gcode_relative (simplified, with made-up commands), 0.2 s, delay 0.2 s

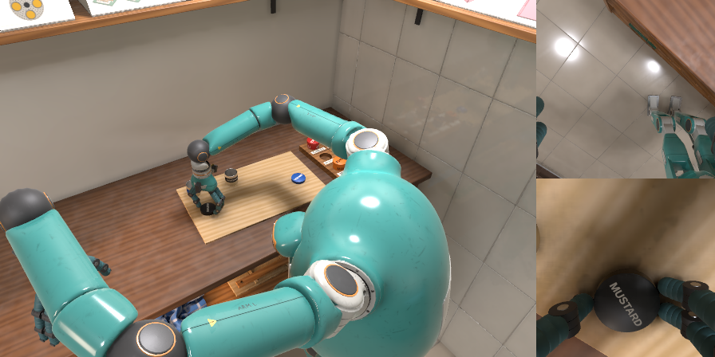R 520 -197 26, 0 0 -100, -100 -1 0, 53, tips 0 -35 145, 12 34 147, -12 35 147. L 460 368 312, 0 0 -100, 0 -100 0, 126, tips 0 75 145, 12 -74 147, -12 -74 147. Base. Camera -21 614 938, 28 -72 -64, -94 -35 -1

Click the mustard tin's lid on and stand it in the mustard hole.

T1 G91 G1 X0.0 Y0.0 Z0.0 A0.0 B0.0 C0.0 S33.3
T1 M100 (thumb) 0.0 14.2 -2.8
T1 M100 (index) 0.0 -5.1 -1.8
T1 M100 (middle) 0.0 -10.5 -1.0
